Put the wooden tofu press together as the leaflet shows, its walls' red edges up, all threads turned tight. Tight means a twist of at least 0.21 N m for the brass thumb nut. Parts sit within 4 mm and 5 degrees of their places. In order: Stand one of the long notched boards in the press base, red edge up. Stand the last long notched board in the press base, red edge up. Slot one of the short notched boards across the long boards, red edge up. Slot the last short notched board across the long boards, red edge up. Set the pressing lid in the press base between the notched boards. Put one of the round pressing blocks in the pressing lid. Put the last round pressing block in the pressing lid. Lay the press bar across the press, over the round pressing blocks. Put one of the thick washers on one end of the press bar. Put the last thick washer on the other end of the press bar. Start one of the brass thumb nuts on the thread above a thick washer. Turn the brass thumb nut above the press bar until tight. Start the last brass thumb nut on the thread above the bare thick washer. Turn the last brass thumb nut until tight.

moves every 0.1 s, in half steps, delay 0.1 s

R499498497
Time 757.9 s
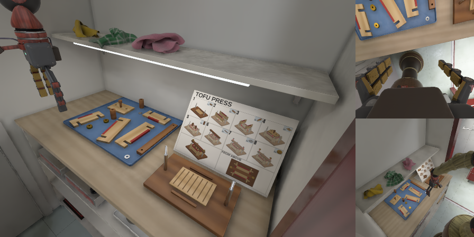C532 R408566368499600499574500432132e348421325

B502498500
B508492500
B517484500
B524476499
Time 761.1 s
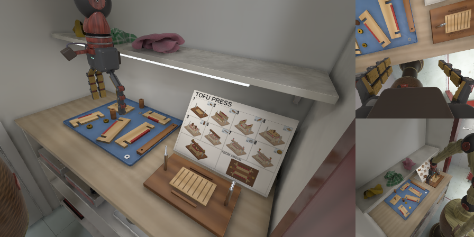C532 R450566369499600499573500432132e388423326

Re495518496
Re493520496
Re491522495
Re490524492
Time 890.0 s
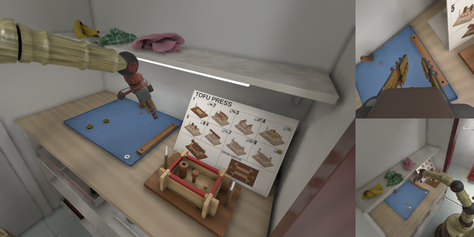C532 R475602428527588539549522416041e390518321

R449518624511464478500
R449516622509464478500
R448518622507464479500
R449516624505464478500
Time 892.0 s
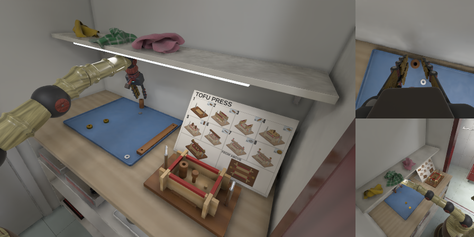C532 R447616501510589543596503472041e397568376

hold
hold
R497496489
R499496485
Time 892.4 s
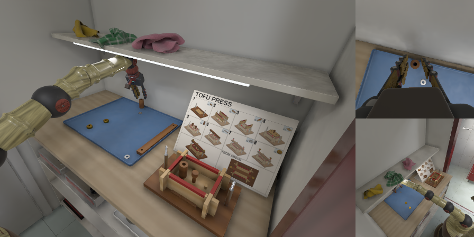C532 R447616501510589543596503472041e397568375

hold
hold
hold
hold
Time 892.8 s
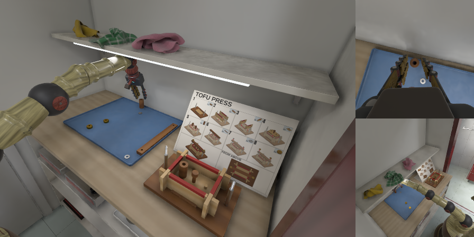C532 R447616500510589544596503472041e397566374

R496508492499502497500
R495520490497502495500
R494534492497502497500
R498536493
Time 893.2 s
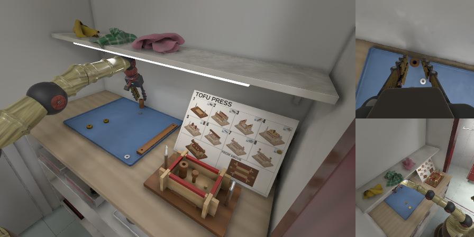C532 R447620500512590542596500471041e396565374

R499524496
hold
R498494493
hold
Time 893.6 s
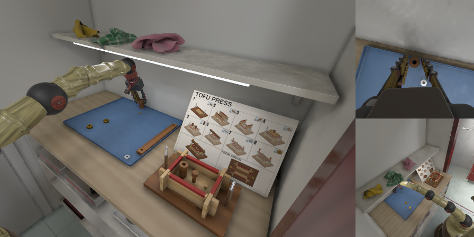C532 R447624500512590542596500471041e396565374

R498498493500500500460
R499498496
hold
hold
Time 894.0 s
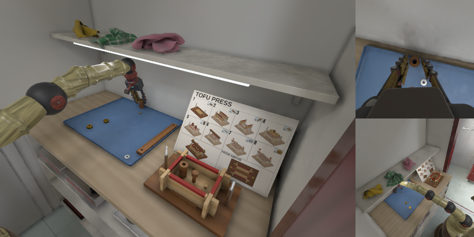C532 R447624500512590541596500471041e396565374

hold
hold
hold
hold
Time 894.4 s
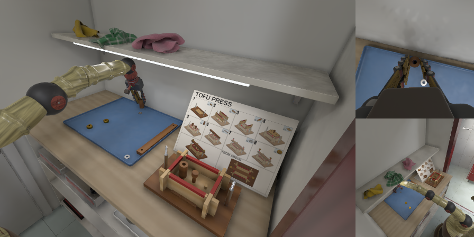C532 R447624500512590541596500471030e396565374

hold
hold
hold
hold
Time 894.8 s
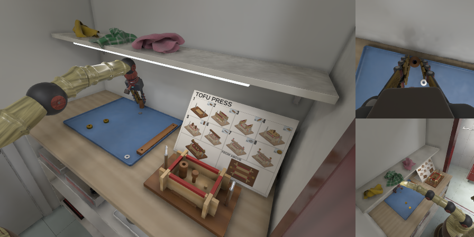C532 R447624500512590541596500471030e396565374

hold
hold
R499496496
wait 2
R497490495503500499500e502518507
R497484495506500496500
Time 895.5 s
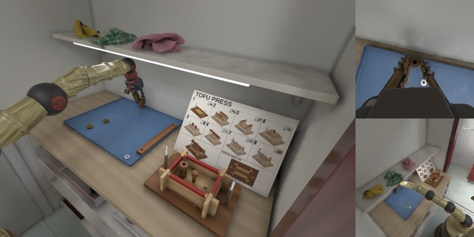C532 R447624500512590541596500471030e396565374

R500474494508500494500
R504466487511500493500
R516466465516498490500
R528474440518494489500e495410431
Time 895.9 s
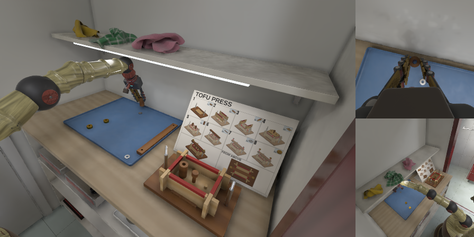C532 R447620499516587547596498471030e394559370

R541472412516492489500e500410422
R554470393509490490500e507424420
R559474385504488493500
R563472384502486494500
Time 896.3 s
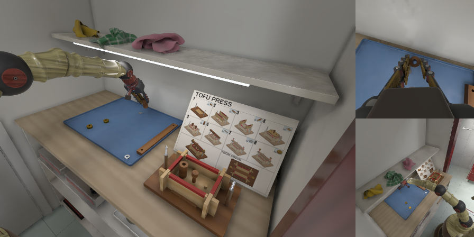C532 R456615480520580557597493477030e393538352

R563472386499486496500
R561472385497488497500
R561470385497488497500
R563470386495486496500
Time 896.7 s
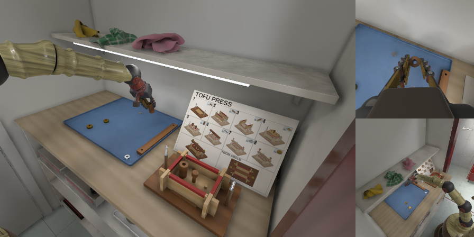C532 R471608453516579560599490487030e396526332

R563470386494486498500
R563470386491486501500
R563470386491486503500
R565468386491484501500
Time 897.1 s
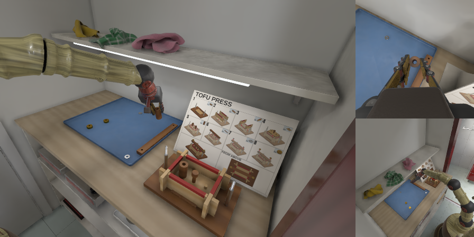C532 R482603433511581558599489497030e399523323

R565470385489484501500
R563470384489484503500
R563476386491484503500
R565482386491484503500
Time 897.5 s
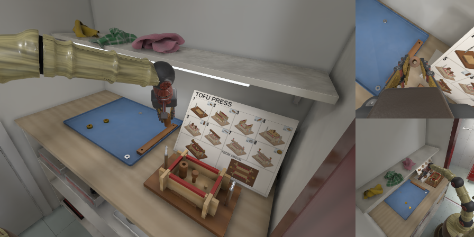C532 R496598409503584554599491509030e405522315

R565490385491484503500
R565496385491486503500
R563502384492484504500
R563500384492484504500
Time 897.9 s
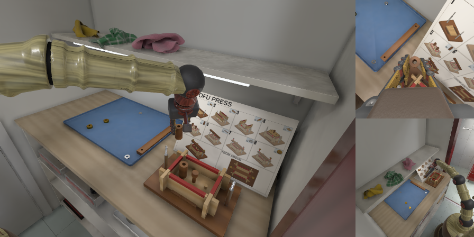C532 R509596385495587549598494520030e415525309

R563502384492484504500
R563502384492484504500
R562506388492484504500
R559512391492484504500
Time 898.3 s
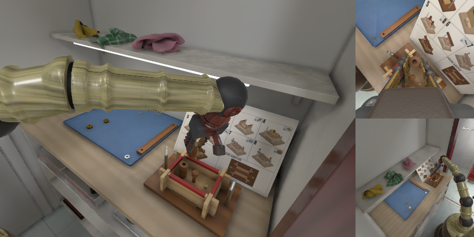C532 R524597357486589544594498534030e432535300

R545516414493488502500
R529512444496492501500
R511504474
hold
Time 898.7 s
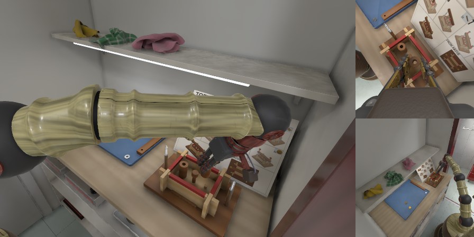C532 R532600344482590541592500540030e440542297

hold
hold
hold
hold
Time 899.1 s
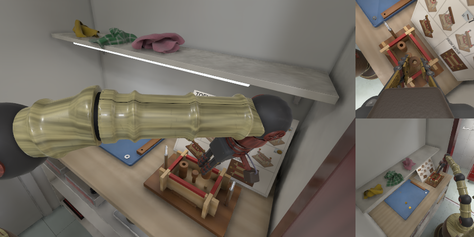C532 R532600344482590540592500540030e440542297

R495498503
R494498504
hold
hold
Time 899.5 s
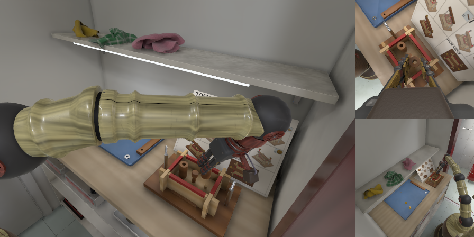C532 R532601345482590540592500540030e440542297

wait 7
R496494499
hold
hold
hold
hold
hold
hold
R500518494502500501500
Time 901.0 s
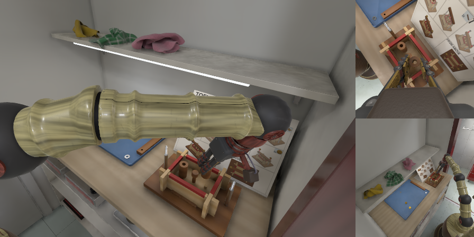C532 R532600345482590540592500540030e440542297

R504536487503500503500
R507544485
R506532489
R499518496
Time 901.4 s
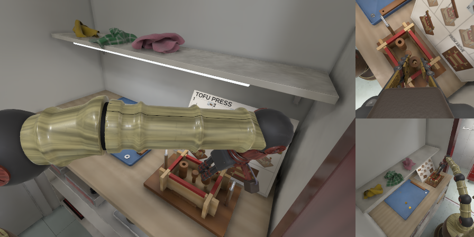C532 R533607343481589542592501540030e442545296

R494508498
R494506500
R496506501
R498506499
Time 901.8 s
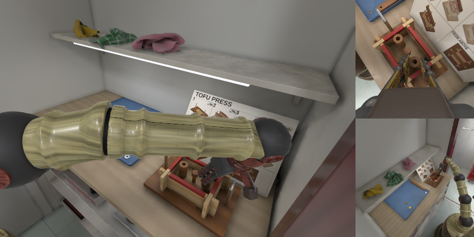C532 R533611342481589542592501540030e442545296

R498508499
R498510499
hold
hold
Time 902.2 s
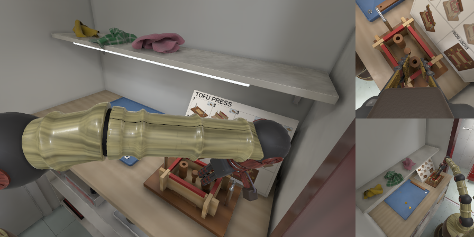C532 R533611342481589542592501540030e442545296

R498506499
R497494501
R496482501
R495488503
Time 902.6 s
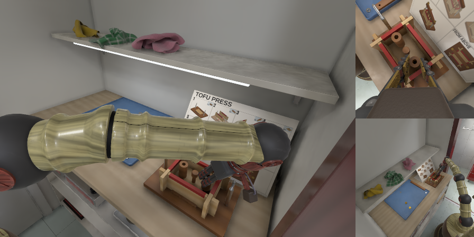C532 R534613342481589542592502540030e443546296

R495496503
R495498503
R492498499
R492498498
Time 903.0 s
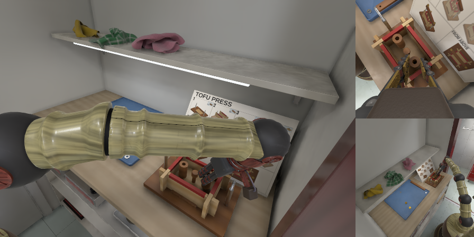C532 R533611342481589541592501540030e442545296

R494498494
R498498493
R501498496
R503498499500500500500
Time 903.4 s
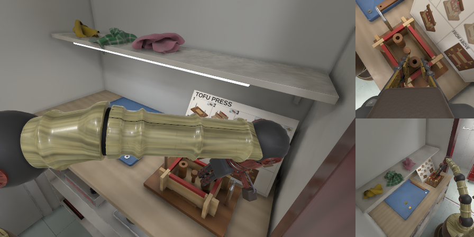C532 R533611342481589542592501540030e442545295

R501498503
R501496504
R496494507
R492496504
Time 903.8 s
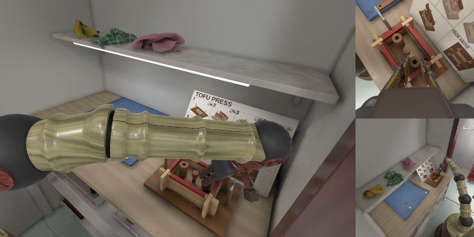C532 R534612342481589542592501540030e443546296

R492500499
R495502496
R497502497
hold
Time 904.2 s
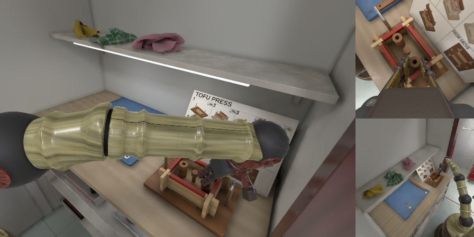C532 R533612342481589542592501540030e442545296

hold
hold
R496500499
R496504499
R496506499
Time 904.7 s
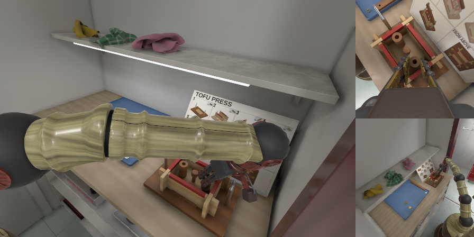C532 R533613342481589542592501540030e442545296

R498506499
hold
hold
R496498501
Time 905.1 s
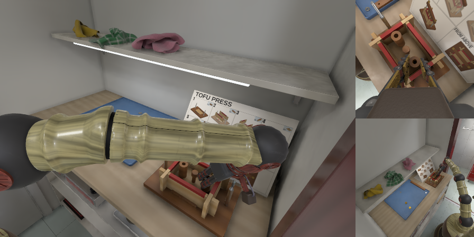C532 R533614342481589542592501540030e443546296

hold
R496498501500500500511
hold
hold
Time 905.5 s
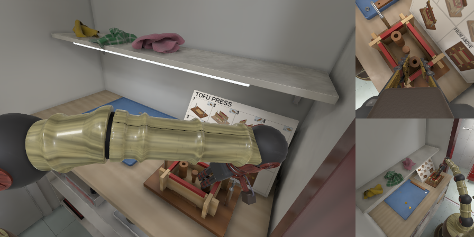C532 R533614342481589542592501540030e442546296

hold
hold
hold
hold
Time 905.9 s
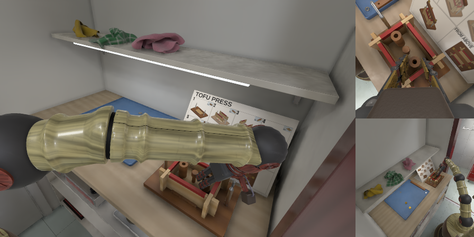C532 R533615342481589542592501540041e442546296

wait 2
R498494499
hold
R496486499
R496476499
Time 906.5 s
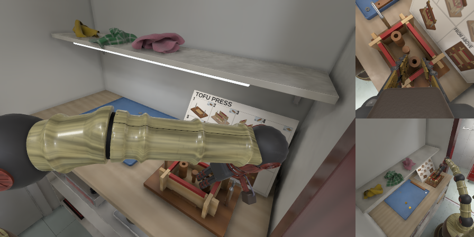C532 R533614342481589542592501540041e443546296

R496462501
R496456501
R496460501
R496472499
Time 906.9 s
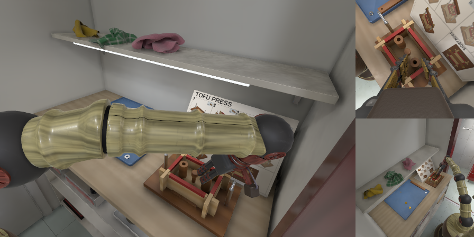C532 R533607342481589542592501540041e442545296

R496484499
hold
hold
hold
R484496522498508499460
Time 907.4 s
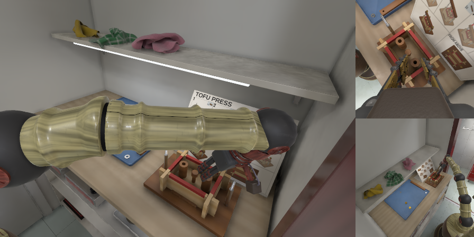C532 R533605342481589542592501540041e442544296

R469498549496516501500
R448496582492526499500
R435498603489536501500
R427500613487540500500
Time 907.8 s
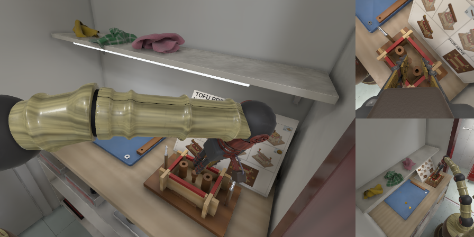C532 R528605352485590541596503529035e435538299

R427504615490540499500
R429508614492542499500
R429510614494542500500
R429512614496542499500
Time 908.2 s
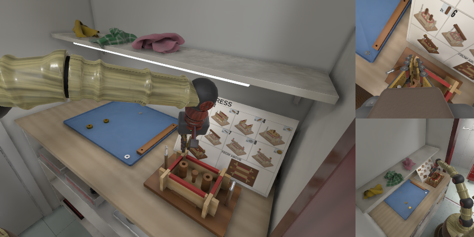C532 R513607376497593536600503500001e420528309

R429514614496540499500
R432518612496540499500
R435528609496540499500
R440548600491536503500
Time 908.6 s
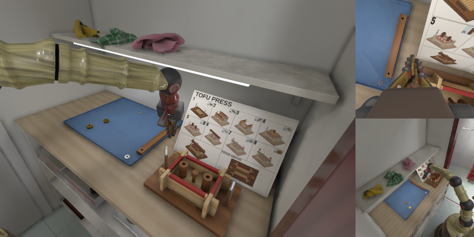C532 R499611400508595531595502470000e409525319

R448562588480532508500
R463556568477524512500
R477538545480516510500
R488514517489508507500
